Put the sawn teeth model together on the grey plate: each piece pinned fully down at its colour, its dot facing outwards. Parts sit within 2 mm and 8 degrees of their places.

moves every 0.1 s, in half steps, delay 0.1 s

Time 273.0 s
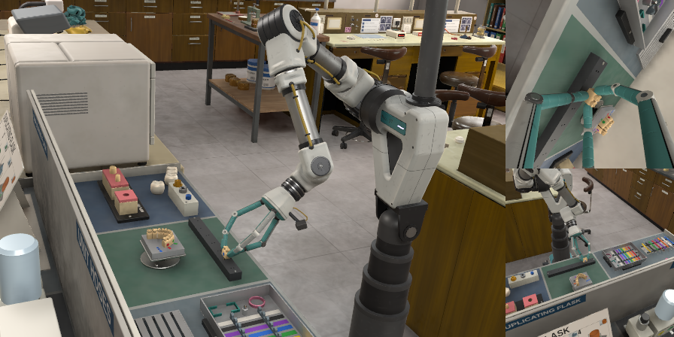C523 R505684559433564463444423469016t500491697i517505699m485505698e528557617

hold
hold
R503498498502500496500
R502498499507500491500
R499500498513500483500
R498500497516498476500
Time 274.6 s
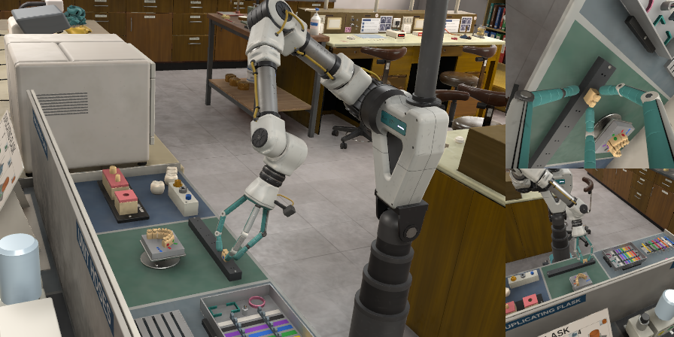C523 R505685559461590480421457456039t500472700i522513700m478513700e520556635

R497492495516498465500t500504499m500499500
R501492495511498475500
R502484496t500501500
R503474498503500494500t500502500i498499500m503499500
R501466497502508496500t500505500i496497500m505498500
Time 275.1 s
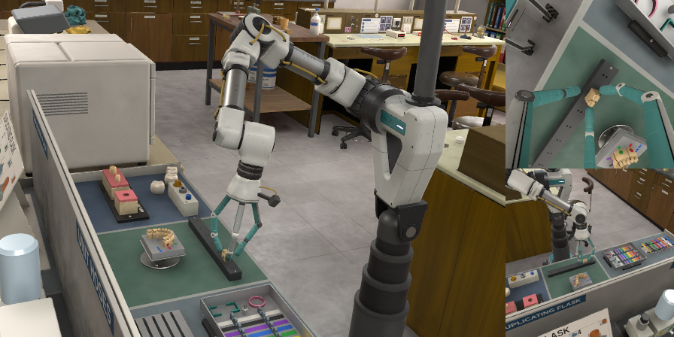C523 R505684559484598491414482452037t500476699i521512700m478512700e511568643

R499464498501518495500t500505500m505498500
R495474496502538487500t500501500i499500500m501499500
R491484496501558483500t500504499i494497498m506496498e497508495
R489494497504572479500t500502500i498499500m501499500e496514489
R489496497506574478500t500504499i496497499m504497499e496514486
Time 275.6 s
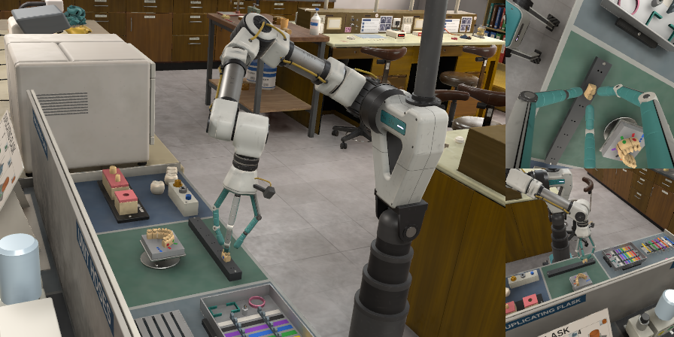C523 R504678559489599494406488467027t500480699i517510699m483510699e511567643

R491498496506562483500t500507498i492495498m508496498
R494498497505546488500t500499501i501501501m499501501
R498498497503528494500t500497501
R502498499m494503502
Ri502501500
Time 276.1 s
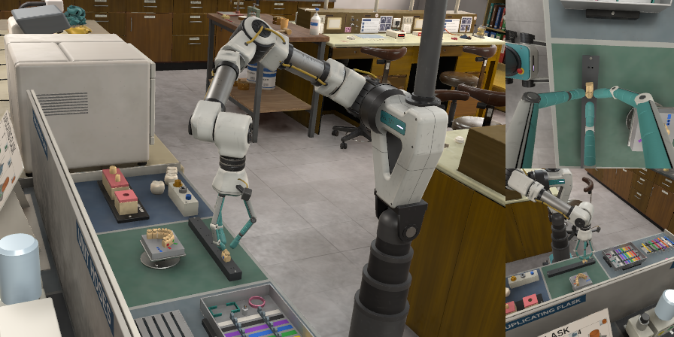C523 R503678559500600500400500506020t500483699i514508699m486508699e511569641

hold
hold
R502504499
R502510499
R503522501
R503530501e488528500
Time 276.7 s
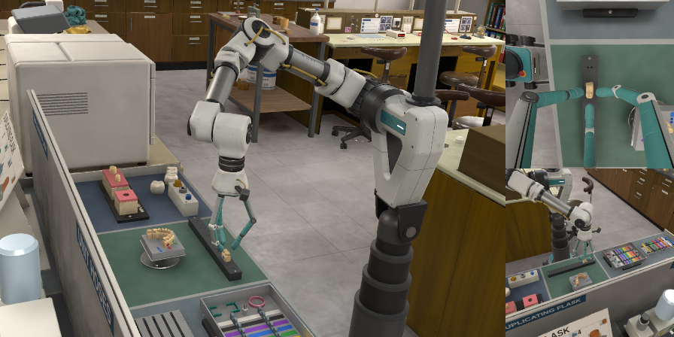C523 R503679559500600500400500508024t500482699i516509699m484509700e511570640

R503530501499502503500e487532501
R502524499e487530505
Re490522503
hold
hold
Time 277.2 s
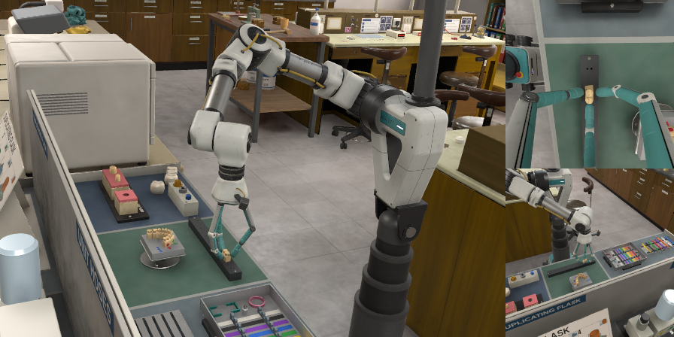C523 R503684559499600500400499509024t500482699i516509699m484509700e509574641

Rt500502500i498499500m503498500
R503500501t500504500i496498500m505497500
Rt500504500
Rt500504500i496498500m505497500
R503500498t500504500i496498500m505497500
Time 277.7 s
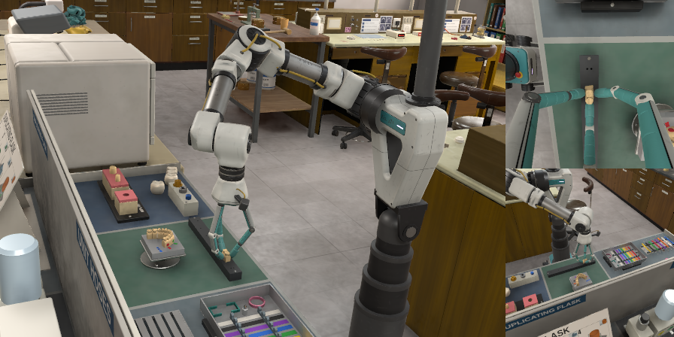C523 R503684559499600500400499509016t500485699i513508699m488507700e509575641

Rt500501500i500499500m505497499
Rt500503499i496497498m505497498
Rt500507497i490494496m510495495
Rt500511496i485491494m515492493
Rt500507497i490493496m511494495
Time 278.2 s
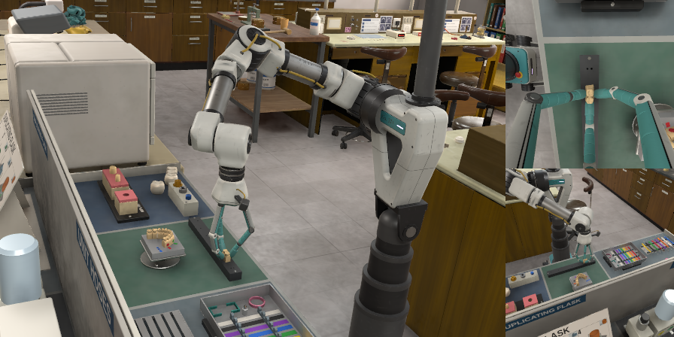C523 R503685559499600500400499509011t500488699i511507699m491505699e509575641

Rt500508497i489492495m512493495
Rt500509497i488491495m513493495
Rt500510497i487490494m515492494
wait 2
R503490498
R503480498
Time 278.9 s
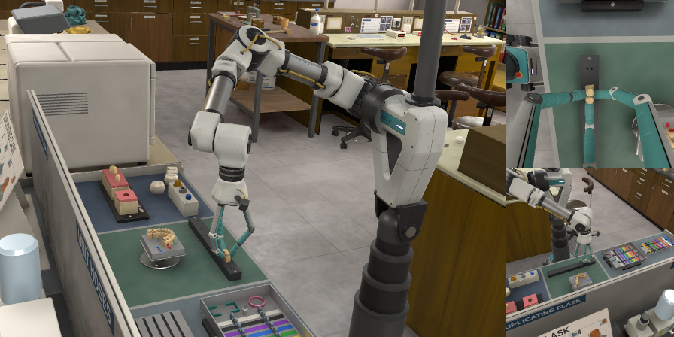C523 R503685559499600500400499509010t500488698i510507699m491505699e509575641

R503456498
R502436499
R499422498500508500500t500510496i487489494m511494495
R496418500502518499500
R489432497502538499500
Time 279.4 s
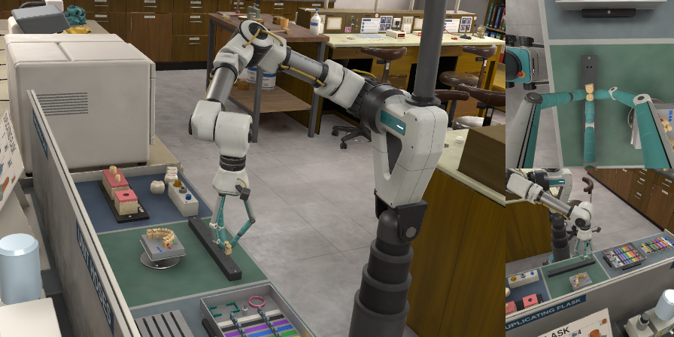C523 R503678559499600500400499509008t500488698i510507698m494504698e510571642

R484450496502560499500e513472499
R475472494502586499500e514476489
R468484493500606500500e506494490
R463494492500620500500i488488494m510494495e498508489
R461496493500626500500e491520493
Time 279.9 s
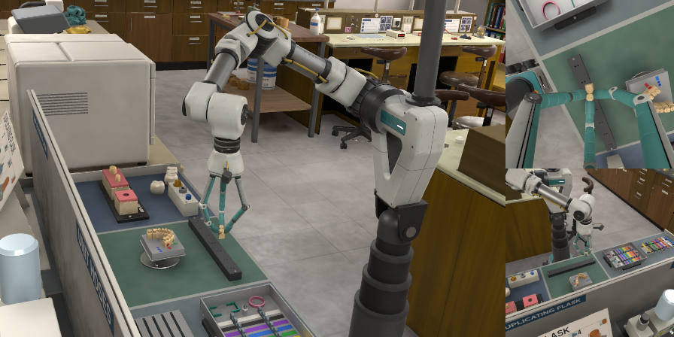C523 R499667559500600501414500550008t500488698i510506698m494504698e513566642

R459498494500630500500e490522492
R461498493502632499500e488530491
R458498492503632501500e491526489
R458498492503632501500m509494496e494522485
R460498491503632501500e493524488
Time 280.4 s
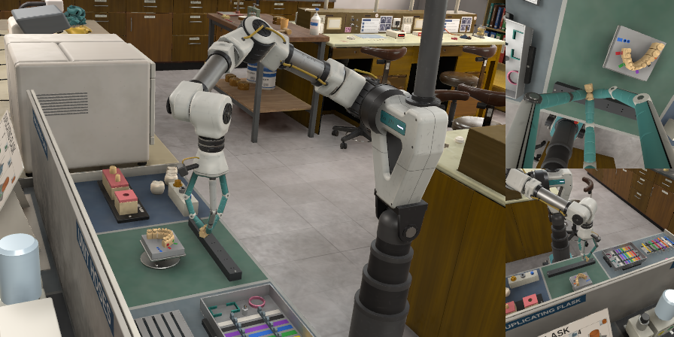C523 R490667557501600501485500599008t500488698i511505698m495503698e511570640

R460498491503632501500e496520481
R460498491504632502500e494526482
R460500491504632502500e495526480
R460498491504632502500t501511497m508494497e493532483
R460496491504634502500e494530482
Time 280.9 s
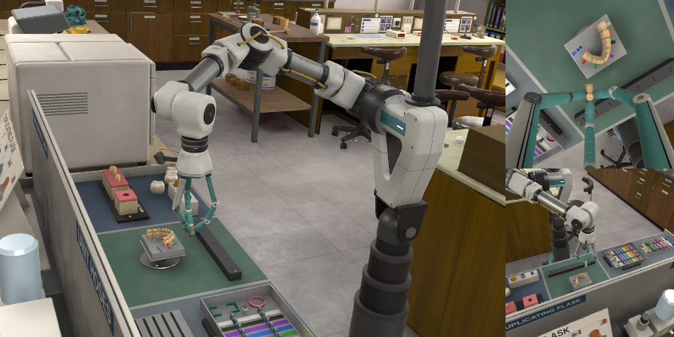C523 R482667556502600501568498573008t500488698i510505698m495503698e510574637

R461496493503634501500e495528480
R461498493504632502500e493536476
R461498493504632502500e496530474
R460498491504632502500e499528470
R458498492504634502500e499532470
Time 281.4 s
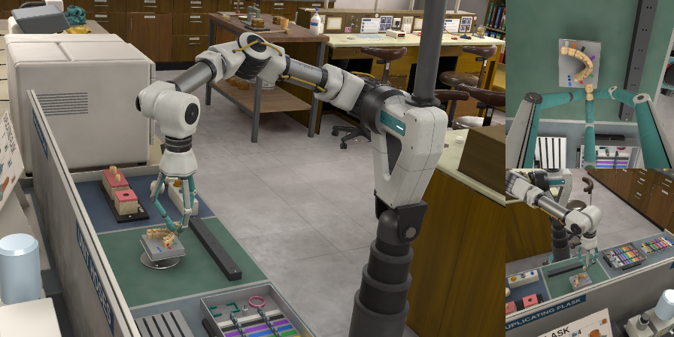C523 R474667555503600502600497499008t500488698i510505698m494503699e509579633

R460498491505632501500t501512496i487488494m507494497
R461500493505630501500
R461498493505626501500e502542464
R468496493504612502500
R474498495504596502500t501511496
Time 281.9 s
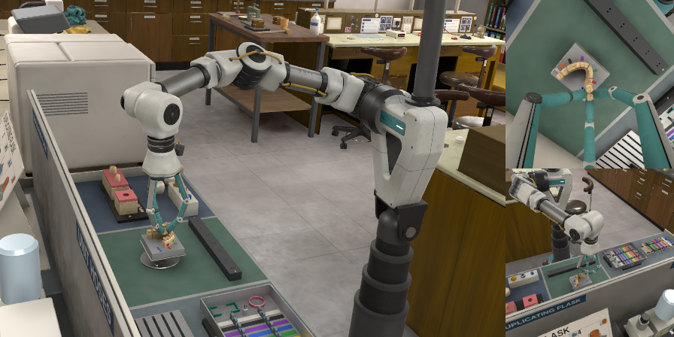C523 R465667553504600502554500416008t500488698i510505698m494503699e510584627

R479506496504572502500
R489518497503548501500t501507498i491491496m502498499
R496526498501528502500t501507498
R499526498t501509498
R502520499t501509497
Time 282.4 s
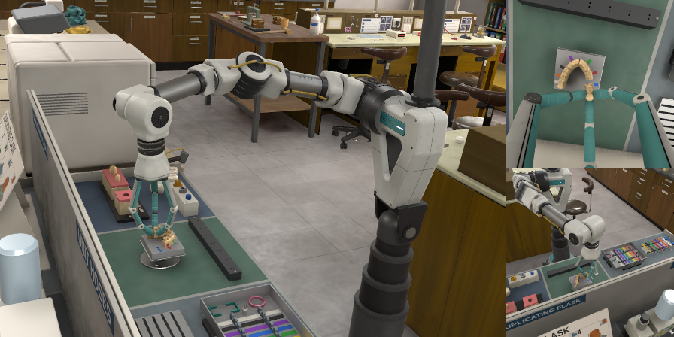C523 R460669552504600503510502400008t500488699i510505699m493503699e510589623

hold
hold
R503498501
hold
hold
hold
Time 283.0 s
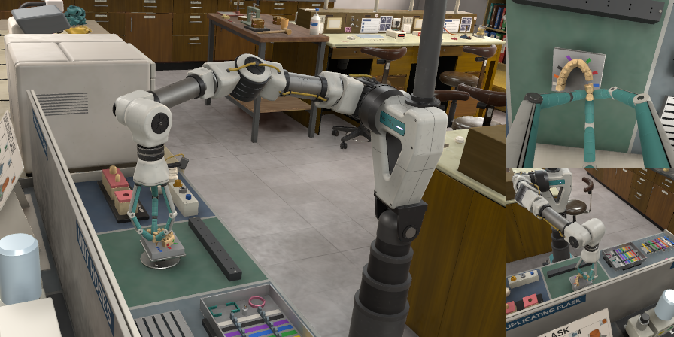C523 R460672552504600502506502400008t500488699i510506699m493503699e510590624

hold
R504496500
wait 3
R504498500
R508498502 B502500500
R513498506 B504501500
R517498509 B507502500
R522498513 B510503500
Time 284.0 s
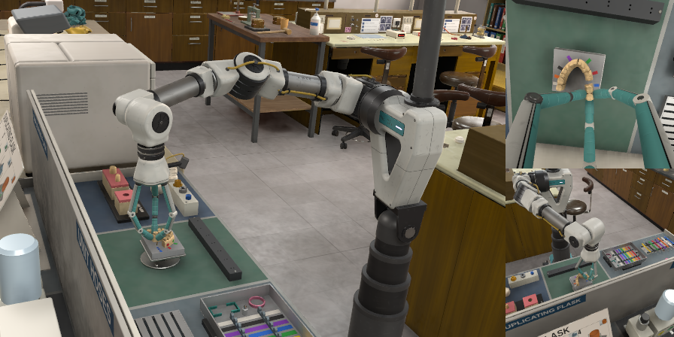C523 R460672552504600502506502400008t500488699i510506699m493503699e509590624

R528498516 B512504500
R530498519 B514504500
R533498520 B514504500
R533496520 B514504500
R531498521501500497500 B513504500
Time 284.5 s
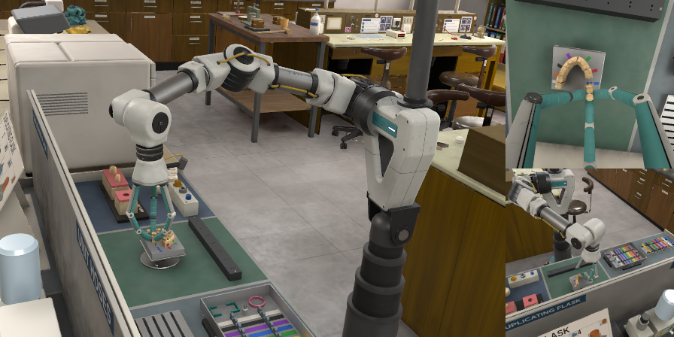C523 R459672552504600502506502400008t500488699i510506699m493503699e502585627

R529496518 B511503500
R525498515 B509503500
R519498512 B506502500
R514496508
hold
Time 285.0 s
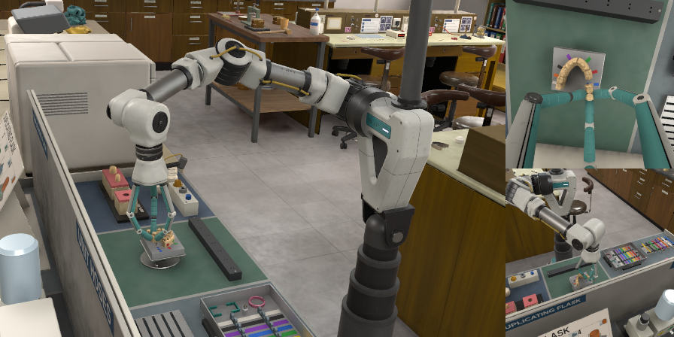C523 R460672552505600503506502400008t500488699i510506699m493503699e497582629

R505496501
hold
hold
R502498499502500499500
R502500499502502496500
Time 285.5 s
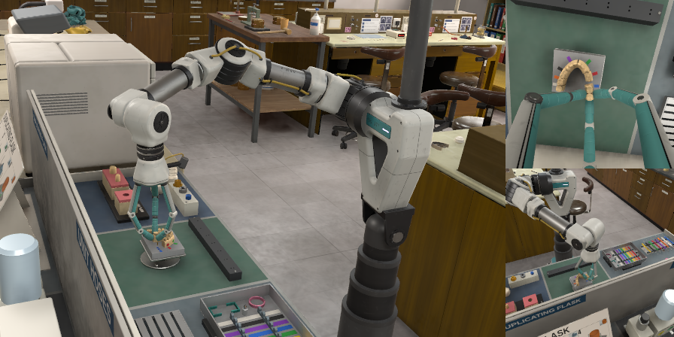C523 R460672553505600503506502400008t500488699i510506699m493503699e497582630

R499502498505506492500
R498506497509508488500
R497508495511510487500
R499510494512508486500
R500506496509506488500
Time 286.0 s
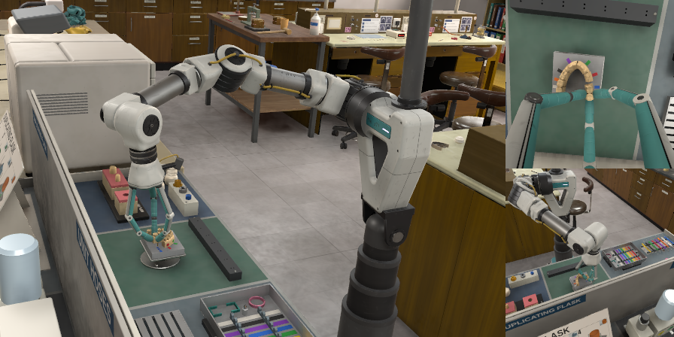C523 R460673553512599507502507400008t500488699i510506699m493503699e497586625

R502504496507504491500
hold
hold
hold
hold
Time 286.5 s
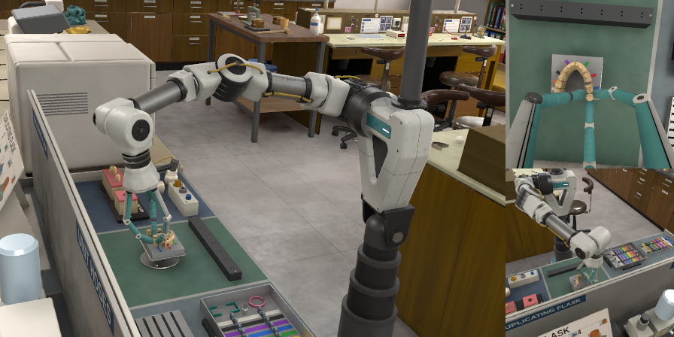C523 R460674552517598510500510401008t500488699i510506699m493503699e498590619

R503500501502502499500
R503502501501502497500
hold
R504504500
R504506500
R504510500
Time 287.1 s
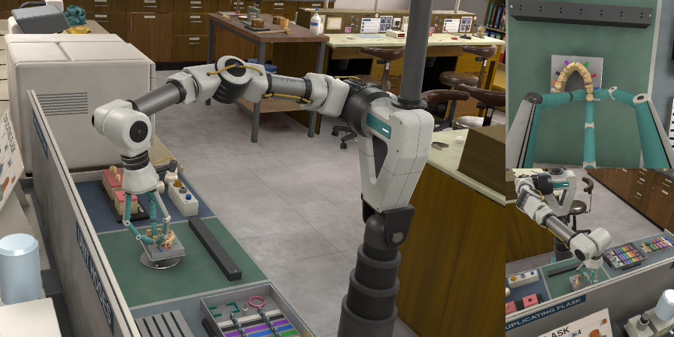C523 R460675552518598510499511401008t500488699i510506699m493503699e498591619

R503512501
hold
R504510500t501510497i489489495m505496498
Rt501511496i488488494m507495497
Rt501511496
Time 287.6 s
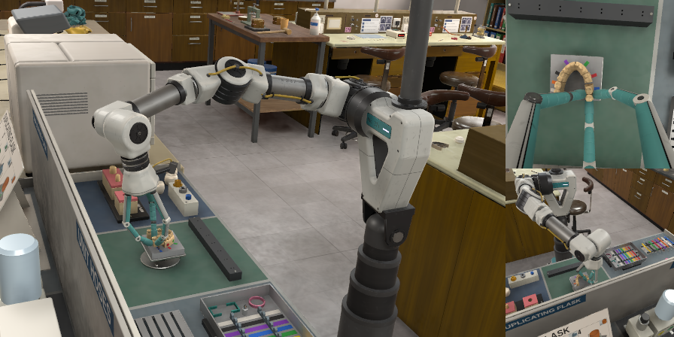C523 R460676552518598510499510401008t500488698i510506698m493503699e498592619

Rt501511496i489487495
Rt501511496
Rt501512496
R506508499499498503500t501519493i483483491m515492493
R508510498499496505500t501522492i479480489m519489491
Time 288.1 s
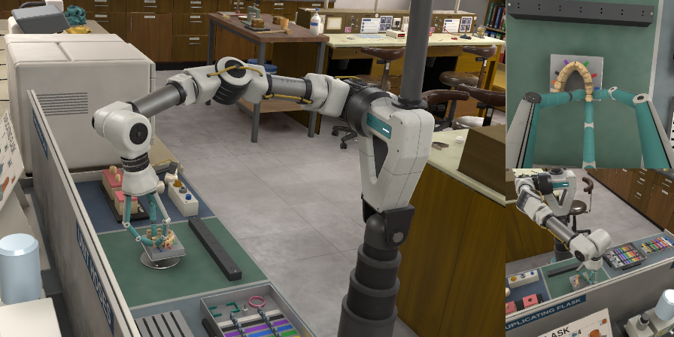C523 R460676552518598510499510401008t500487698i509505698m493502699e498592618

R509512499499494510500t501522492i479480488m519489491
R512516497499492514500t501521492
R512518497500490516500t501521492i478480488
R512520497500492516500
R511518498500494512500
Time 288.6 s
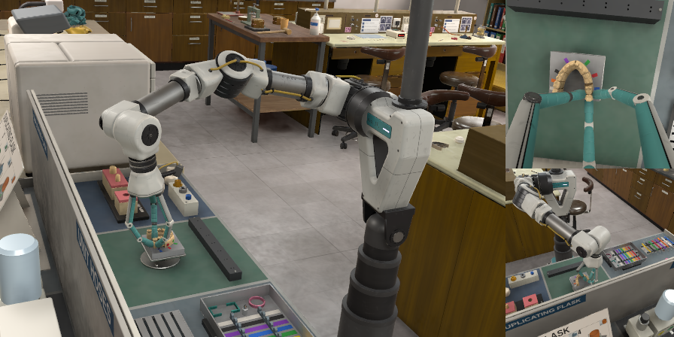C523 R460677552510599510503510401007t500487698i509505697m494502698e497589621

R509512499t501521492i480480489m517491492
R507506500
R504502500
R504500500t500511496i489489495m509495496
R504498500t500499500i499500500m500499500
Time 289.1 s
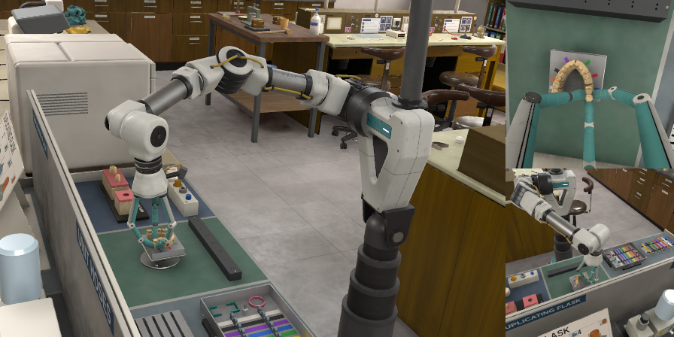C523 R460677552506599510504510401007t500488698i509505698m494502698e498586622

Ri500501500m499500500
R504496500t500499500i501501500m499501500
R504494500498500501500m499501500
R504488500497502502500
R505478501491504505500t500500499
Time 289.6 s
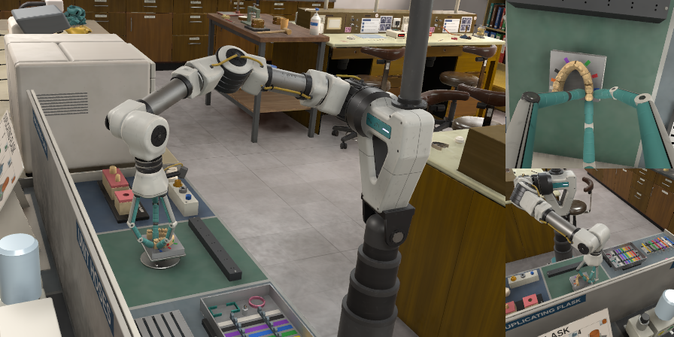C523 R461677552506599510504510401012t500485698i511507698m492503699e498586623

R505466501488506507500
R506462503485508509500t500496502i499499502m503500501
R506468503486508508500t500495502
R509478504i498499501m504499501
R513490506i496497500m504498500
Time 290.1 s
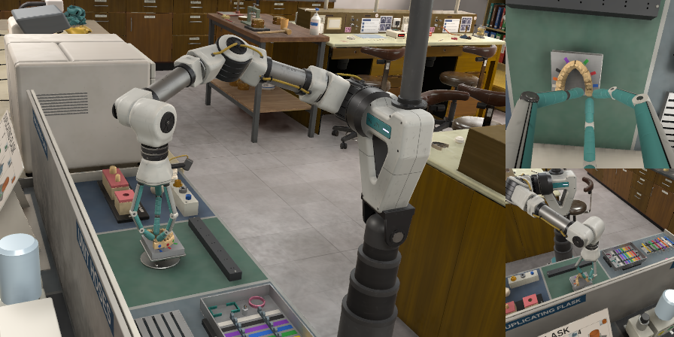C523 R461671552501600501500501400012t500481699i510506700m494503700e497580630

R515496505498502501500i495497500
hold
R511500503i495497500
R507502500t500505499i493496497m507497497
R504506500t500514496i483491492m518491492
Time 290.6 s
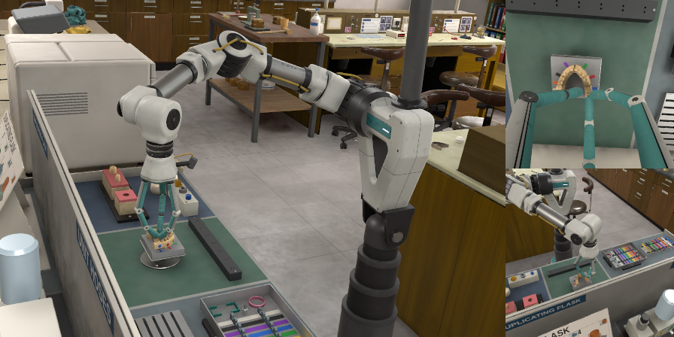C523 R463671553500600500499500400008t500480699i506503700m496501700e497578634

R502510499t500504500i496499499m502501500
R503516498t500501501
R503520498t500500502i497501500
R503524498t500503501m501503500
R503530498t500504500i498501500
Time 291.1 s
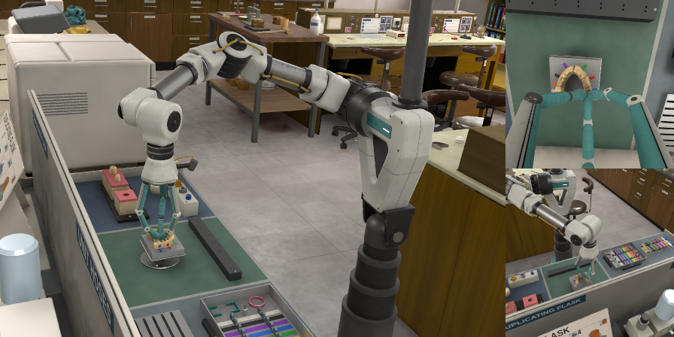C523 R463672553500600500498500400002t500487699i505500699m496498699e497579634

R503534498t500505500m501503501
R503534498t500506499
hold
Rt500504498i498503500m501504501
R503528498t500512496i488497496m511498497
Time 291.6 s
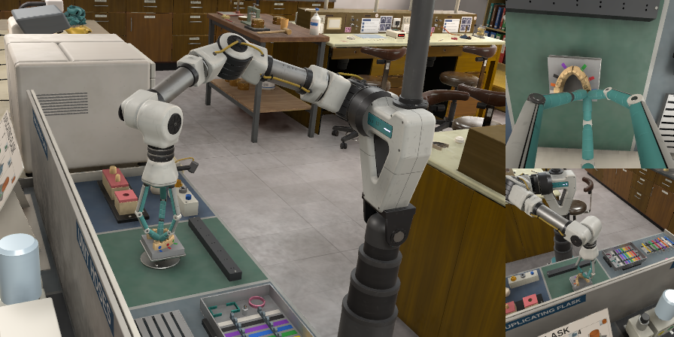C523 R463673553500600500498500400001t500489700i505499698m496497698e496580633

Rt500520492i478491491m521493491
Rt500524490i473486486m525490489
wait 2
R506516499
R504510500
R505498501
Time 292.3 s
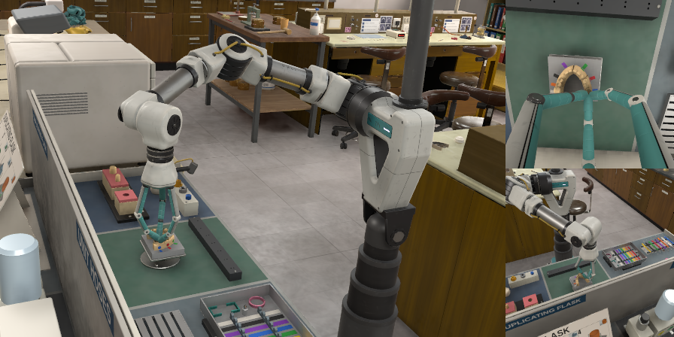C523 R463674553500600500498500400000t500490699i505502699m499498696e496580633

R505484501t500522491m522490490
R508456505498496504500t500512495i485491492m512496495
R512430509495490508500t500492499i506503498m490508501
R519422521489478516500t500479501i521512501m476516503
R528438532486466524500t500478502i522512502m475517504
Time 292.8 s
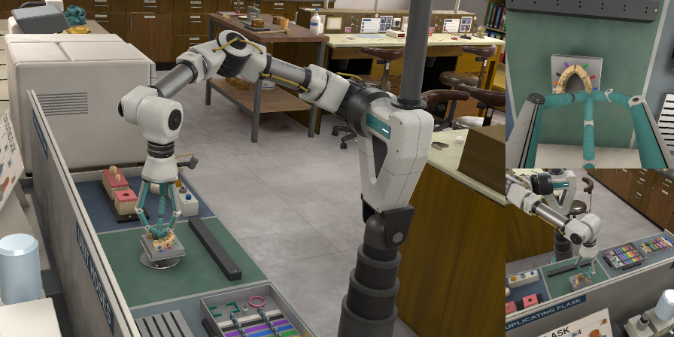C523 R463669554499600499500499400000t500491698i505503698m498499696e497577635

R535462544482452536500i517510502e517440611
R544482551482444543500e523442621
R547494551483444545500i502501500m498501500
R544498546487448540500
R534500533492460533500
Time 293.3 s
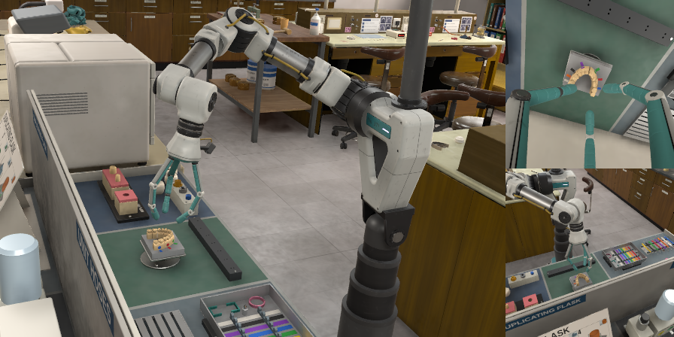C523 R467661561477596484531492405050t500469700i527516700m473516700e501564656

R524500521494474522500
R515500510498486513500
hold
hold
hold
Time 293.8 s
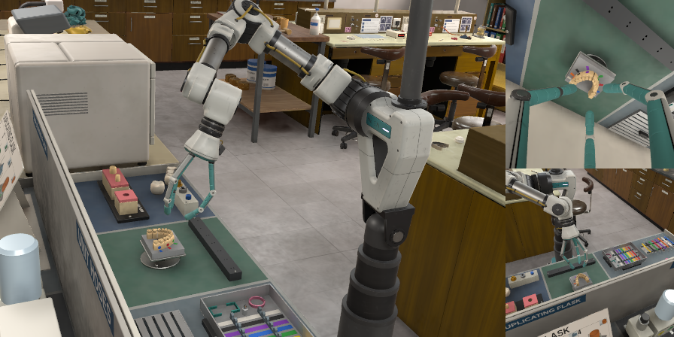C523 R471661565466591475550495414050t500469700i527516700m473516700e504561665

R503498498500500500500
hold
hold
hold
hold
